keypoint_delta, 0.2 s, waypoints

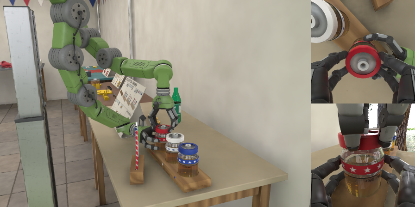R 26 474 1138, 78 10 -62, -62 0 -79, 70, tips 19 -44 146, 18 42 146, -18 42 146, -18 -43 146. L 29 406 1136, 0 100 0, -91 0 42, 58, tips 19 37 147, 18 -37 147, -18 -37 146, -18 37 147. Base. Camera 543, 0 25 97, 100 1 0

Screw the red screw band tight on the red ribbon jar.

R500500501490500487509500511t500525496i500462490m500462490r500539490 L500500500515500496484500506t500474492i500537488m500537488r500463487 B500500500
